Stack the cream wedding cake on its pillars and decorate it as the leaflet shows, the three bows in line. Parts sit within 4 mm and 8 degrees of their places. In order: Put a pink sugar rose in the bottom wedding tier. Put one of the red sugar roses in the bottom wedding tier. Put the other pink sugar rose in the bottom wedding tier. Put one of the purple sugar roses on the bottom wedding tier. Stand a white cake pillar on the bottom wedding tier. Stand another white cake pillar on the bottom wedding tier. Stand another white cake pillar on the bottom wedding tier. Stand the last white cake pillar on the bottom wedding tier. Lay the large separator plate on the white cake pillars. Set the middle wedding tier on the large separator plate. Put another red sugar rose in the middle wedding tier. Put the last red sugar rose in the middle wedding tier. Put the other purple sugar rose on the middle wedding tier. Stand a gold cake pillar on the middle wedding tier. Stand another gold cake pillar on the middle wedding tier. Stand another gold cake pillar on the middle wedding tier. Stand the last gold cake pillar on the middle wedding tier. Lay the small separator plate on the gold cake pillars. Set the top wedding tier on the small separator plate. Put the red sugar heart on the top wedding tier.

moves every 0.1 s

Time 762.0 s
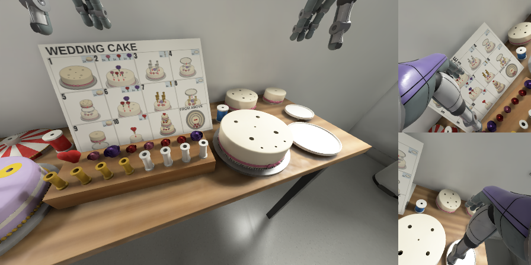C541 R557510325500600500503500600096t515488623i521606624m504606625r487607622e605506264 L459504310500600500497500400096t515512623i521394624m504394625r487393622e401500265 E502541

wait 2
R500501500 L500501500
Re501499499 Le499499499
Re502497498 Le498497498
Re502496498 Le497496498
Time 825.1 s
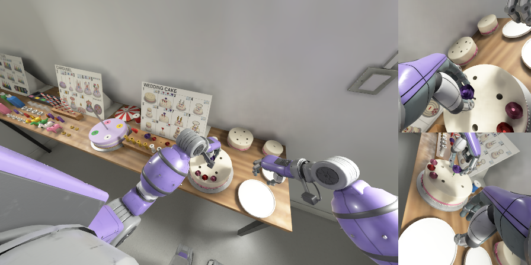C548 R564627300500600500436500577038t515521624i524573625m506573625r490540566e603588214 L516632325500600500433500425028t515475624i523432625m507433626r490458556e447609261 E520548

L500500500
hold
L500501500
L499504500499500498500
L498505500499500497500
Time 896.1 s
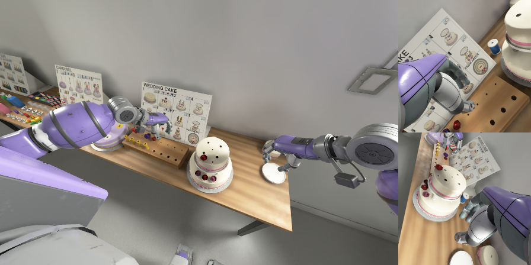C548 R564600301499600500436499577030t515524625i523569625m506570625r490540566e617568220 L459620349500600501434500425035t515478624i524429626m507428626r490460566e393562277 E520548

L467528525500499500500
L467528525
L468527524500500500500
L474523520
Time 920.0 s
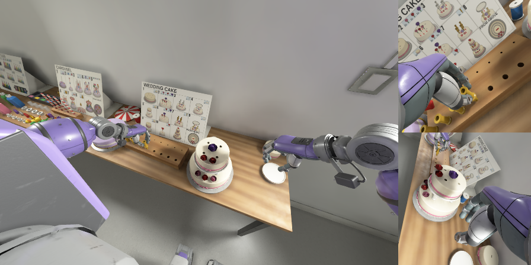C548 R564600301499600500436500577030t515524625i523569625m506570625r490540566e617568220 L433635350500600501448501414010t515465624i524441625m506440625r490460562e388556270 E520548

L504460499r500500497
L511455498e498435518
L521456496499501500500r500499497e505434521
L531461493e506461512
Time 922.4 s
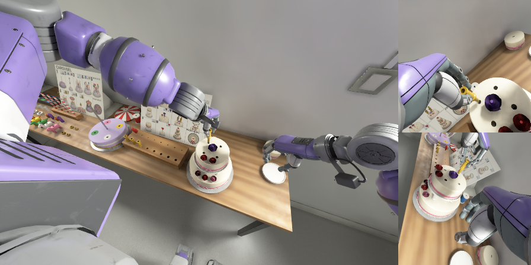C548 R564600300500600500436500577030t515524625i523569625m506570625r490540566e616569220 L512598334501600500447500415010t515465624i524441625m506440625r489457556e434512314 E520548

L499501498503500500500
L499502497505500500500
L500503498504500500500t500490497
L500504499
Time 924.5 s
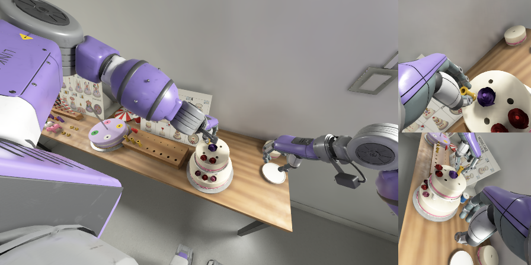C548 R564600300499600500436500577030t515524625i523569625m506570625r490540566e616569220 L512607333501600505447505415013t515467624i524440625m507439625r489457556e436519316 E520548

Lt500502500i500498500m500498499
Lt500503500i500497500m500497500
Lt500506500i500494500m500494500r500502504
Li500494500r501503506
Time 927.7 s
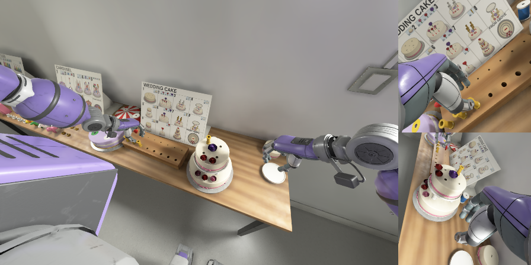C548 R564600301499600500436500577030t515524625i523569625m506570625r490540566e616569220 L424631354500600500448500415028t515475624i524432625m506432625r490460566e402520297 E520548

L489506503
L495503500
hold
hold
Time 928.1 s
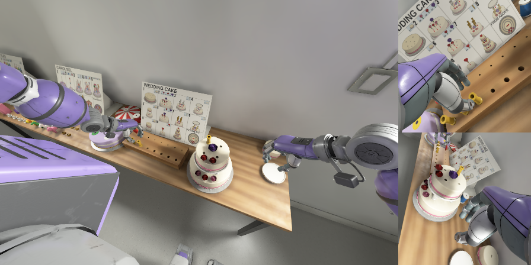C548 R564601301499600500436500577030t515524625i523569625m506570625r490540566e616569221 L423633354500600500448500415028t515475624i524432625m506432625r490460566e404521299 E520548

L500509500
L500518500
L500521500
L500517501
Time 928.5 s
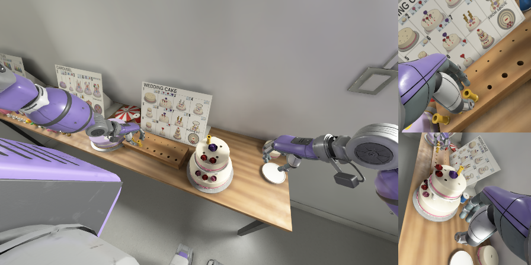C548 R564601301499600500436500577030t515524625i523569625m506570625r490540566e616569220 L423640354500600500448500415028t515475624i524432625m506432625r490460566e404527300 E520548

L500510500
hold
L500500500
hold
Lt500498500i500501500m500502500
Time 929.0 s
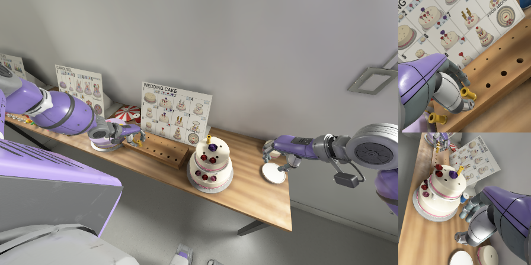C548 R564601301499600500436500577030t515524625i523569625m506570625r490540566e616569220 L423641354500600500448500415028t515475624i524432625m506432625r490460566e404529300 E520548

Lt500495500i500504500m500505500
hold
Lt500496500i500504500m500505500
Lt500496500i500504500m500505500
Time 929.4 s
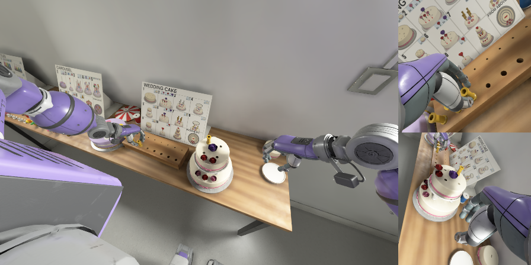C548 R564601301499600500436500577030t515524625i523569625m506570625r490540566e616569220 L423642354500600500448500415017t515470624i524437625m506438625r490460566e404529300 E520548

Li500504500m500505500
Lt500496500i500504500m500505500
Lt499501500i500504500m500502500
Li500504500m500499500
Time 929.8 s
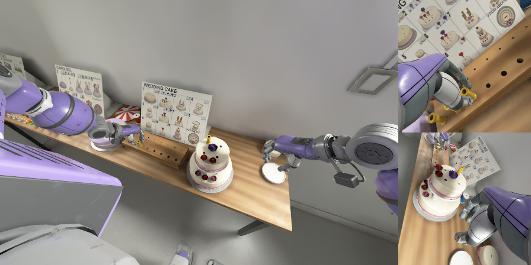C548 R564601301499600500436500577030t515524625i523569625m506570625r490540566e616569220 L423641354500600500448500415013t515469625i524441625m506442626r490460566e404529300 E520548

Lt500498499i499500500m500502499
Lt501491498i499500499m500504498
Lt501489497i499502499m500505498r500500497
L500499500t501491498
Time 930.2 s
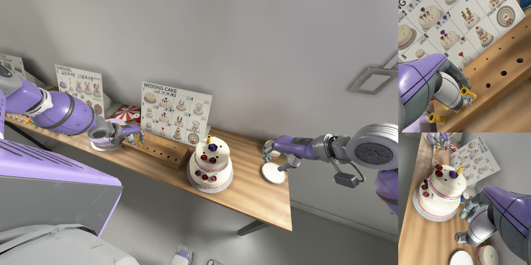C548 R564601301499600500436500577030t515524625i523569625m506570625r490540566e616569220 L423641354500600500448500415011t515467624i524441625m506442625r490460564e404529300 E520548

L500491500r500500497
L500481500i499504499r500500497
L500471500500499500500m500505498
L502465499500498500500t500491498r500500497
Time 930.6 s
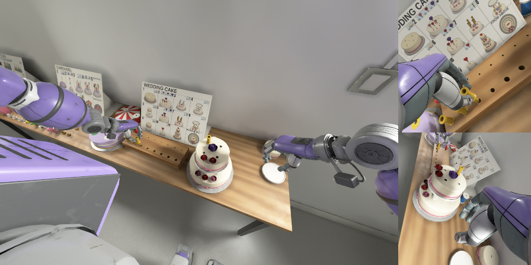C548 R564601301499600500436500577030t515524625i523569625m506570625r490540566e616569220 L423632354500600500449500414011t516467624i523441625m506442625r490460560e402523298 E520548

L507458498500496500500r500499497e496465487
L512455495499494501500t501489497i499505498m500506498e485471475
Re500498499 L517464491499494501500r500499498e469498460
L523472490500495500500r500499498e469516461
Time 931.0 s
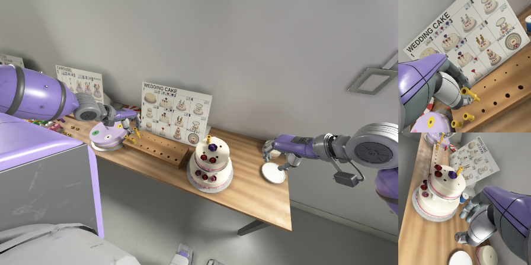C548 R564601301499600500436499577030t515524625i523569625m506570625r490540566e616568221 L429615352500600500456500410010t516467624i523441625m507442626r490459557e394514285 E520548

L526481489499495500500m499506497e481520475
L535480488500495500500
L543485484499495500500r500499499
L545487483500494500500e493537496
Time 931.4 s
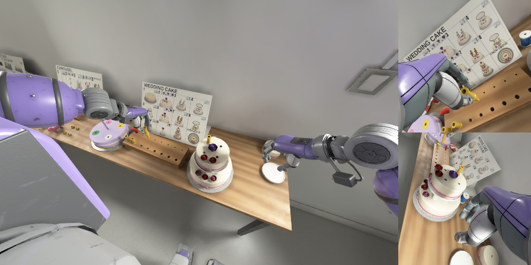C548 R564601301499600500436500577030t515524625i523569625m506570625r490540566e616569221 L445607346499600500463499407010t516467624i523441625m506442625r490457556e387525277 E520548

L544489482500494500500e497566494
L545489482500494500500e506584497
L547487482500494500500e520581506
L547491482499494500500
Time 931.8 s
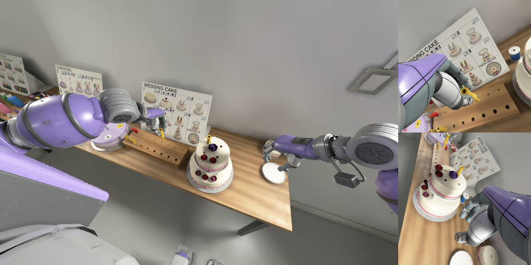C548 R564600301500600500436500577030t515524625i523569625m506570625r490540566e617568221 L465602338500600500473500404010t516467624i523441625m506442625r490457555e390556277 E520548

L547491482499494500500
L547490481500495501500
L546490481500495501500
L546491482500495500500t500489497i500504499
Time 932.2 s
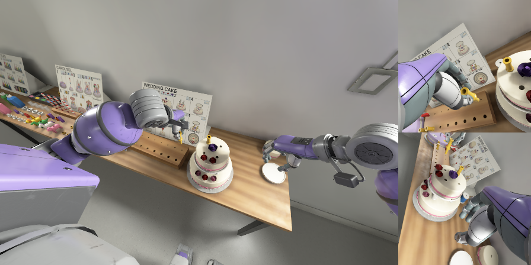C548 R564601301500600500436500577030t515524625i523569625m506570625r490540566e617569221 L486597330500600500481500402010t516467624i523441625m506442625r490457555e410576288 E520548

L546492482500495500500
L543496483499495501500
L540500484499495500500e543498526
L529505488500495500500e523484525
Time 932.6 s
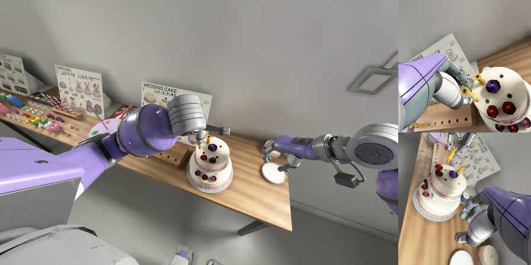C548 R564601301500600500436500577030t515524625i523569625m506570625r490540566e616568220 L505596322500600500489500401010t516466624i524441625m506442625r490457555e433582298 E520548

L515509494500495500500e511488514
L506507498e504495505
L501504499499499500500e500499501
hold
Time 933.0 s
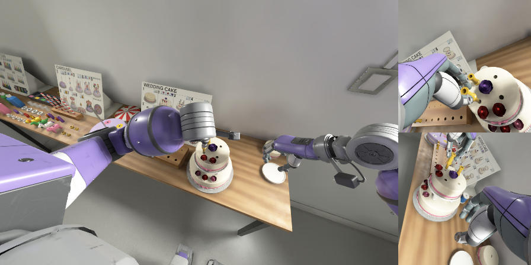C548 R564600301500600500436500577030t515524625i523569625m506570625r490540566e617569220 L507598321500600500493500400010t516466624i524441625m506442625r490457555e436579302 E520548

hold
L499501499501500499500
L499501498501500498500
L500502498501500498500
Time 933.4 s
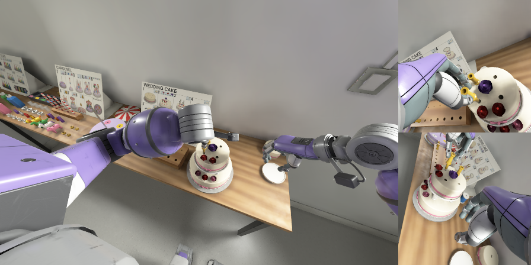C548 R564600301499600500436500577030t515524625i523569625m506570625r490540566e617568220 L507599321502600501493501400010t516466624i524441625m506442625r490457555e435579302 E520548

L500503499
L500504500
L500505500
L500507500
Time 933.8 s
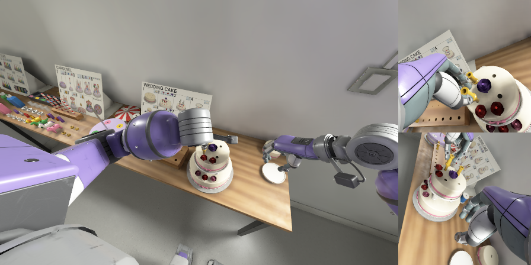C548 R564600301499600500436500577030t515524625i523569625m506570625r490540566e617568220 L507601321502600501493501400010t516466624i524441625m506442625r490457555e434580301 E520548

L500508500t499490497
L500509500
L500510500
L500510500
